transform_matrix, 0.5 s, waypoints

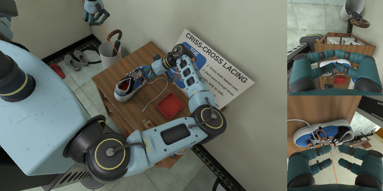R 458 -63 175, -33 50 -80, -93 -1 38, 14, tips 19 -15 109, 19 15 109, -19 15 109, -19 -15 109. L 483 280 260, 0 -2 -100, 99 -12 1, 0, tips 19 6 108, 19 -7 108, -19 -8 109, -19 9 109. Base. Camera 87 -280 820, 38 21 -90, 63 -77 9
right matrix: -0.183 -0.925 -0.332 0.458 -0.868 -0.007 0.497 -0.063 -0.462 0.379 -0.802 0.175; gripper: 0.014; thumb: 0.019 -0.015 0.109; index: 0.019 0.015 0.109; middle: -0.019 0.015 0.109; ring: -0.019 -0.015 0.109
left matrix: 0.121 0.993 0.004 0.483 0.993 -0.121 -0.017 0.280 -0.016 0.006 -1.000 0.260; gripper: 0.000; thumb: 0.019 0.006 0.108; index: 0.019 -0.007 0.108; middle: -0.019 -0.008 0.109; ring: -0.019 0.009 0.109
base: 0.000 0.000 0.000

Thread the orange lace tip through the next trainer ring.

right matrix: -0.182 -0.925 -0.332 0.458 -0.868 -0.007 0.497 -0.063 -0.462 0.379 -0.802 0.175; ring: -0.019 -0.014 0.109
left matrix: 0.122 0.993 0.003 0.489 0.992 -0.122 0.014 0.324 0.014 0.001 -1.000 0.299; thumb: 0.019 0.005 0.108; index: 0.019 -0.005 0.107; middle: -0.019 -0.005 0.107; ring: -0.019 0.006 0.107
